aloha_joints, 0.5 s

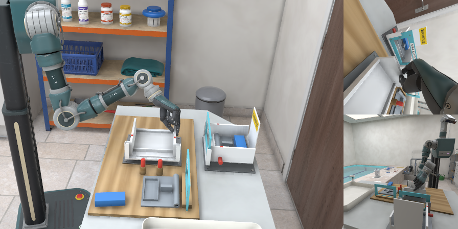R joints 7 13 4 111 -24 -83 -5, 498 -367 100, -12 -57 -81, 97 -23 2, 0, tips 17 58 114, 14 74 128, 6 44 64, -10 41 57, -22 41 52. Torso joints 812. Base. Camera 187 -1514 874, 23 83 -51, 97 -24 5
[0.119, 0.226, 0.064, 1.937, -0.416, -1.449, -0.079, 0.00, 0.017, 0.058, 0.114, 0.014, 0.074, 0.128, 0.006, 0.044, 0.064, -0.010, 0.041, 0.057, -0.022, 0.041, 0.052, 0.812, 0.000, 0.000, 0.000]

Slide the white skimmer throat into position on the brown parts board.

[0.071, 0.218, 0.068, 1.992, -0.425, -1.479, -0.080, 0.00, 0.020, 0.070, 0.105, 0.027, 0.010, 0.093, 0.006, 0.044, 0.063, -0.010, 0.043, 0.056, -0.021, 0.041, 0.052, 0.812, -0.001, 0.000, -0.002]
